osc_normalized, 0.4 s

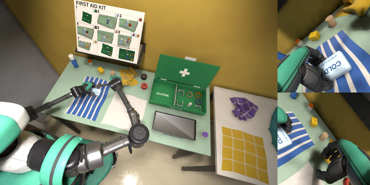R 558 -207 133, 0 0 -100, 91 42 0, 39, tips 15 20 124, 21 74 125, 4 74 125, -12 75 122, -28 77 109. L 533 -19 30, 9 1 -100, -100 0 -9, 55, tips 16 -11 124, 21 -80 125, 4 -80 125, -13 -81 121, -27 -77 109. Base. Camera 65 -458 1019, 48 6 -87, 22 -97 5

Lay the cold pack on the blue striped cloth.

[0.000, 0.000, 0.000, 0.000, 0.000, 0.000, 0.18, 0.000, 0.000, 0.000, 0.000, 0.000, 0.000, 0.000, 0.000, 0.000, 0.000, 0.000, 0.000, 0.000, 0.000, 0.000, 0.002, 0.000, -0.042, -0.014, -0.011, 0.000, 0.17, -0.009, 0.001, 0.000, 0.000, 0.000, 0.000, 0.000, 0.000, 0.000, 0.000, 0.000, 0.000, 0.000, 0.000, 0.000, 0.000, 0.000, 0.000]
